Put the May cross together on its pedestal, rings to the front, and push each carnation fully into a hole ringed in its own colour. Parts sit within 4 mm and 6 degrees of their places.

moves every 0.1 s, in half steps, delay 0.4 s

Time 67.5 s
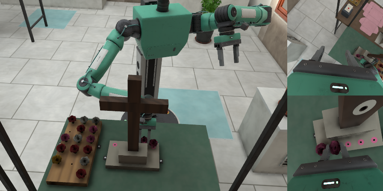C540 R509739438498590456400500505033e428698506 L602631469520586453408500461072e661606552

R499524503
R499532503
R499536503
R496536502
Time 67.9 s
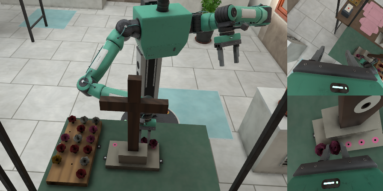C540 R509740438498590456400500505033e428698506 L602631469520586453408500461072e661606552

hold
hold
R497512504
R499506503
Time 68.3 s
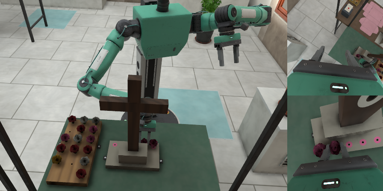C540 R509743438498590456400500505033e429699506 L602631469520586453408500461072e661606552

R499504503e507508501
hold
hold
hold
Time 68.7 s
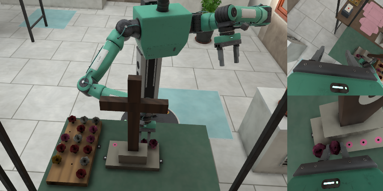C540 R509743438498590456400500505033e428699507 L602631469520586453408500461072e661606552

R499504503501500502510
hold
hold
hold
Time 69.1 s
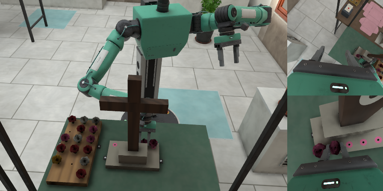C540 R509743438497590456400499505033e429700507 L602631469520586453408500461072e661606552

R499492503
R499470503
R495446503
R477430508
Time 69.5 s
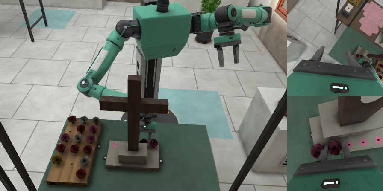C540 R508744438497590457400499505043e429700507 L602631469520586453408500461072e661606552

R452432517500500500511
R425450525
R403476530
R395492533
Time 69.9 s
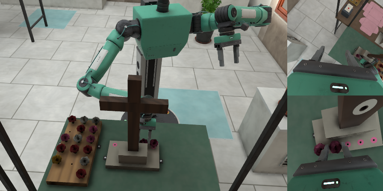C540 R508737438497590457400499505043e428698506 L602631469520586453408500461072e661606553

R395496533
R397498533
R396498532
R396500532
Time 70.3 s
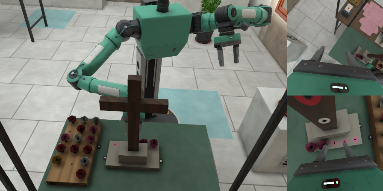C540 R491729443497590457400499505054e415690511 L602631469520586453408500461072e661606553

R399502532
R402504533
R407506530
R412512527
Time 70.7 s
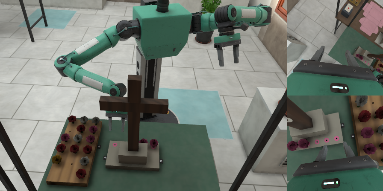C540 R469728449497590457400499505054e396677524 L602631469520586453408500461072e661606553

R422520524
R444530519
R468536513
R488524507
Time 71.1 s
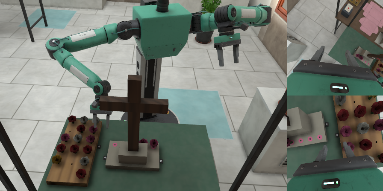C540 R449730455497590457400499504054e384658538 L602631469520586453408500461072e661606552

R497508504
hold
hold
hold
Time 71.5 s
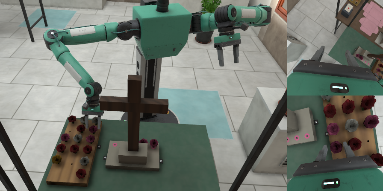C540 R438737458497590457400499504054e381648543 L602631469520586453408500461072e661606552

R501508502
R501520502
R502526504
R502522504
R502514504
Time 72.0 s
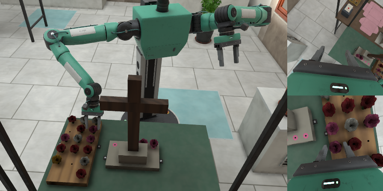C540 R438737458497590457400499504054e381648543 L602631469520586453408500461072e661606552

hold
hold
R499496503499500498472
hold
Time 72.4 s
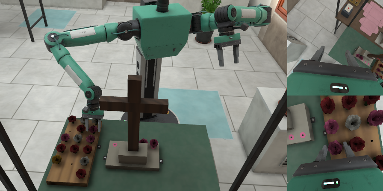C540 R438742458497590457400499504054e382651542 L602631469520586453408500461072e661606552

R501498502500500500500
hold
R501494502
R501474502
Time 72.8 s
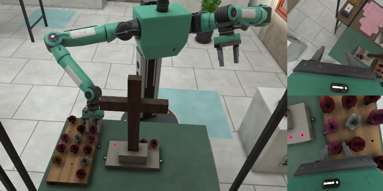C540 R438743459498590457400500504044e382651542 L602631469520586453408500461072e661606552

R503448501
R512430500500500500492
R523426496
R542426489
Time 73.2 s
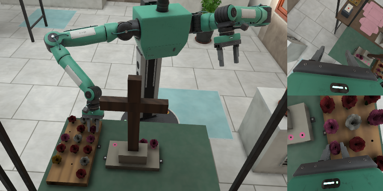C540 R438742458497590457400499504033e382651542 L602631469520586453408500461072e661606552

R558428482
R573430476
R581432474
R588434470
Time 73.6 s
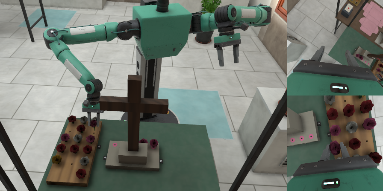C540 R441728457497590457400499504033e381646544 L602631469520586453408500461072e661606552

R593438470
R599452469
R603470467
R601504468
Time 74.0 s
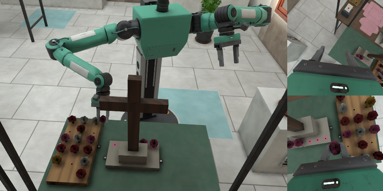C540 R456714452498590457400500505033e385658536 L602631469520586453408500461072e661606552

R593538470
R576568477
R560582481
R545584487
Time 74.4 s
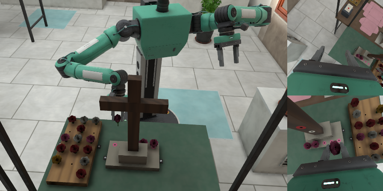C540 R477706445498590457400500505033e399675519 L602631469520586453408500461072e661606552

R532578492
R519566497
R510550501e513526507
R502528504e508518507
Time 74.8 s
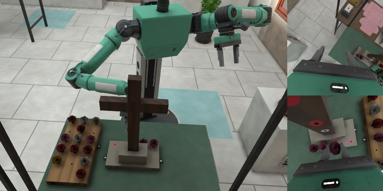C540 R492721439497590457400499505033e414687510 L602631469520586453408500461072e661606552

hold
hold
R501498502
hold
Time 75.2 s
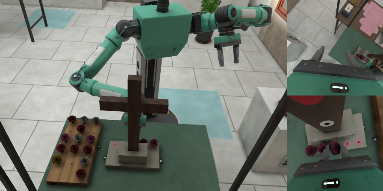C540 R496734439497590457400499505033e418693510 L602631469520586453408500461072e661606553

R501504502
R501510502
R500514504
R499512503
R501514502
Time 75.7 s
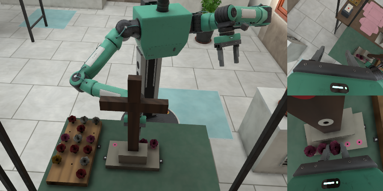C540 R496735438498590457400499505033e418694511 L602631469520586453408500461072e661606552

R501516502
R502520504
R499526503
R499524503
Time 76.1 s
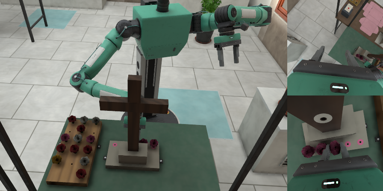C540 R495738438497590457400499505033e418695511 L602631469520586453408500461072e661606552

hold
hold
hold
R499524503
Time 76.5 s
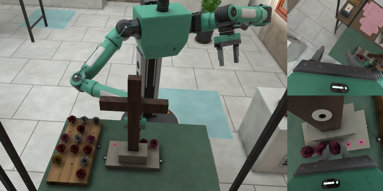C540 R496739438498590456400500505033e418695512 L602631469520586453408500461072e661606552

R499534503
R499540503
R499538503
R499530503
R499520503
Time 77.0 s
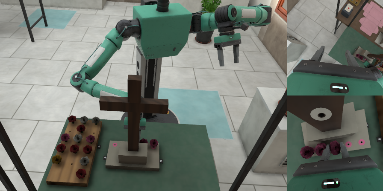C540 R496740438498590456400500505033e418696512 L602631469520586453408500461072e661606552

R499514503
R499506503
R499504503
hold
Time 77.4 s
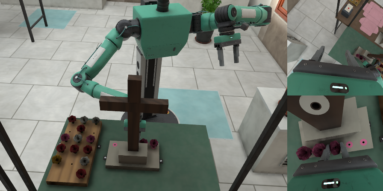C540 R496743438498590456400500505033e419697512 L602631469520586453408500461072e661606552

hold
hold
R499504503500500500510
hold
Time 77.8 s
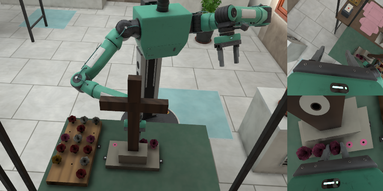C540 R496743438497590457400499505033e419697512 L602632469520586453408500461072e661606552

hold
hold
R502494504
R502472504
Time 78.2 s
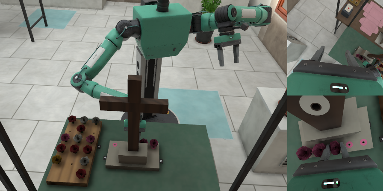C540 R496744438497590457400499505039e418697512 L602631469520586453408500461072e661606552

R497448504
R479430503
R455430506500500500511
R426448506e447462524
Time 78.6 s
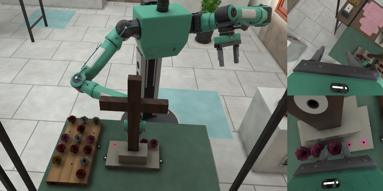C540 R495744438497590457400499505043e418697512 L602631469520586453408500461072e661606552

R408474507
R396490507
R395496507
R397500508
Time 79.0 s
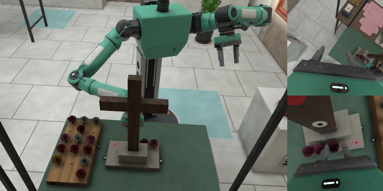C540 R491732439497590456400500505049e414691512 L602631469520586453408500461072e661606552

R399500507
R401502506
R406506508501500502500
R413514507
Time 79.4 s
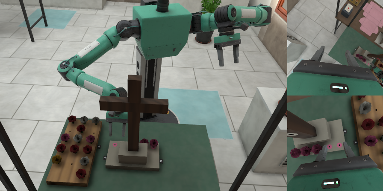C540 R471729440498590457400500505054e399680522 L602631469520586453408500461072e661606553

R424520507
R446530505
R471534505
R489524504
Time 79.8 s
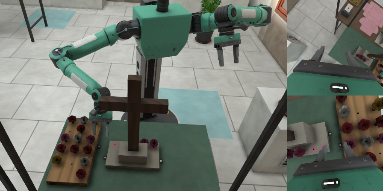C540 R450730441497590457400499505054e388667532 L602631469520586453408500461072e661606552

hold
R501498502
hold
R502500504
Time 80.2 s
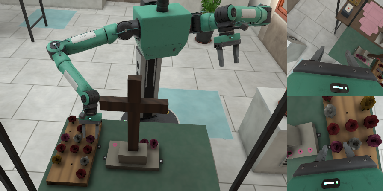C540 R437736441497590457400499504054e385661537 L602631469520586453408500461072e661606553

R502508504
R504520503
R504524503
R502522504
R500512504
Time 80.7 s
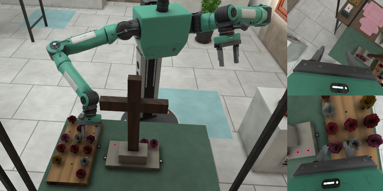C540 R437737441497590457400499505054e385661537 L602631469520586453408500461072e661606552

hold
hold
R501496502500500500472
hold
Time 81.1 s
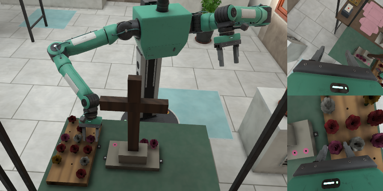C540 R437742442497590457400499504054e386664536 L602631469520586453408500461072e661606552

hold
hold
R501494502
R501474502
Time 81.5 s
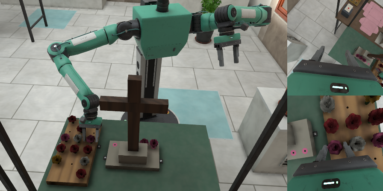C540 R437743442497590457400499504053e386664536 L602631469520586453408500461072e661606552

R504450503
R514434504498500501493
R532434508
R556444510500500500500
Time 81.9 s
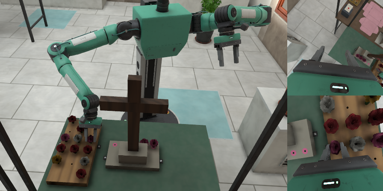C540 R437743442497590457400499504033e386664536 L602631469520586453408500461072e661606552

R580458513
R599468514
R607474517
R610472513
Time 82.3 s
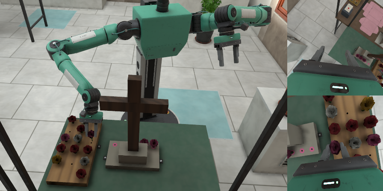C540 R440731442497590457400499504033e385660537 L602631469520586453408500461072e661606553

R608466505
R595456487
R578456471
R553496471
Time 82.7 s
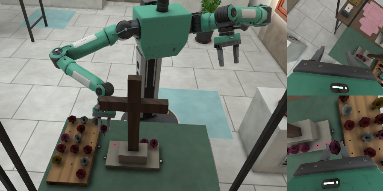C540 R459724445497590457400499505033e391670530 L602631469520586453408500461072e661606552

R529544482
R510570492
R504566498
R501558502
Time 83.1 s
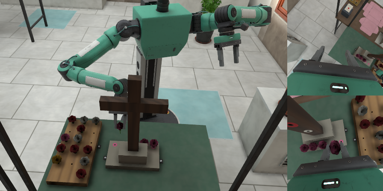C540 R479716442497590457400499505033e404681517 L602631469520586453408500461072e661606552

R501546502
R501526502
hold
hold
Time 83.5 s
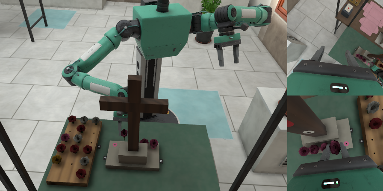C540 R483728439497590457400499505033e408687515 L602631469520586453408500461072e661606552

R500498504
hold
R499502503
R499508503
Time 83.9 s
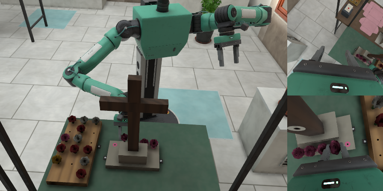C540 R483735439497590457400499505033e408688516 L602631469520586453408500461072e661606552

R499512503
R502514504
R501516502
R501518502
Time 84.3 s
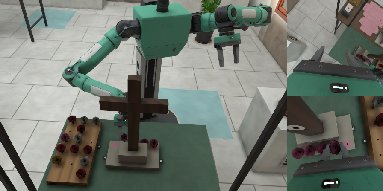C540 R482735439497590457400499505033e408688516 L602631469520586453408500461072e661606552

R501518502
R499520503500500500500
R499516503
hold
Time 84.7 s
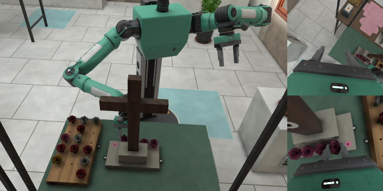C540 R483738439497590457400499505033e408689517 L602631469520586453408500461072e661606552

hold
R499506503
R499508503
R499514503
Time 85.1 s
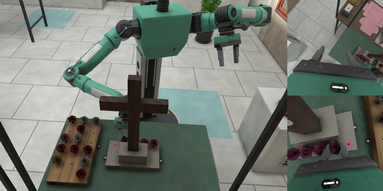C540 R483741439498590456400500504033e408690518 L602631469520586453408500461072e661606552

R499522503
R499526503
R499524503
R499518503
R499516503
R499510503
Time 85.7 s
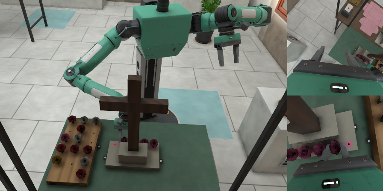C540 R483742439498590456400500505033e408691518 L602631469520586453408500461072e661606552

R499504503
hold
R499502503
Re505510502
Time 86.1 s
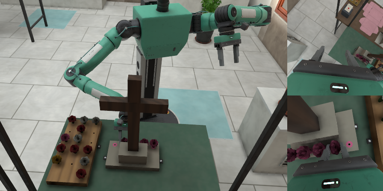C540 R483743439498590456400500505033e409691518 L602631469520586453408500461072e661606552

hold
hold
R499502503502500499511
hold
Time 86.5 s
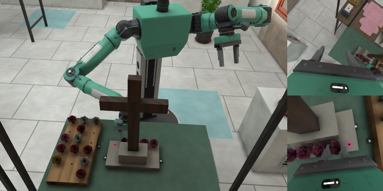C540 R483743439498590456400499505033e409691518 L602631469520586453408500461072e661606552

hold
hold
R503494501
R501470502
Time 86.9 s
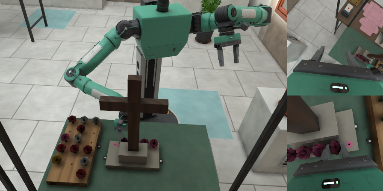C540 R482744439498590457400500505043e409692518 L602631469520586453408500461072e661606552

R496440502
R471426505
R442434507500500500510
R411454508
